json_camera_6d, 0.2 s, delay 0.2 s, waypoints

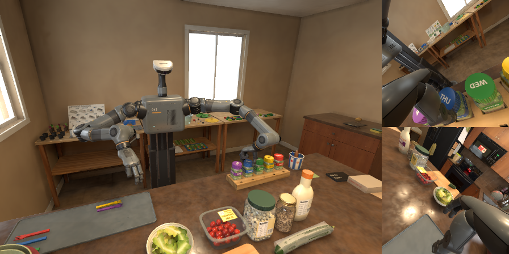R -263 232 864, 0 95 31, 62 25 -75, 70, tips 17 3 124, 27 90 125, 6 90 125, -13 40 67. L 363 220 1162, -3 95 32, 57 28 -77, 49, tips 17 -12 124, 26 -78 124, 6 -77 125, -13 -42 56. Base. Camera 701, 1 -95 -32
{"right": {"position": [-0.263, 0.232, 0.864], "rotation": [0.788, -0.193, 0.584, 0.616, 0.247, -0.748], "gripper": 0.070, "thumb": [0.017, 0.003, 0.124], "index": [0.027, 0.090, 0.125], "middle": [0.006, 0.090, 0.125], "ring": [-0.013, 0.040, 0.067]}, "left": {"position": [0.363, 0.220, 1.162], "rotation": [0.820, -0.161, 0.550, 0.572, 0.277, -0.772], "gripper": 0.049, "thumb": [0.017, -0.012, 0.124], "index": [0.026, -0.078, 0.124], "middle": [0.006, -0.077, 0.125], "ring": [-0.013, -0.042, 0.056]}, "base": [0.000, 0.000, 0.000]}

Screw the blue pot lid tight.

{"right": {"position": [-0.262, 0.233, 0.863], "rotation": [0.792, -0.192, 0.579, 0.610, 0.253, -0.751], "gripper": 0.070, "thumb": [0.017, 0.003, 0.124], "index": [0.028, 0.089, 0.125], "middle": [0.006, 0.091, 0.125], "ring": [-0.013, 0.040, 0.067]}, "left": {"position": [0.363, 0.214, 1.158], "rotation": [0.819, -0.166, 0.549, 0.573, 0.269, -0.774], "gripper": 0.052, "thumb": [0.017, -0.010, 0.124], "index": [0.026, -0.079, 0.124], "middle": [0.006, -0.078, 0.125], "ring": [-0.013, -0.041, 0.056]}, "base": [0.000, 0.000, -0.001]}
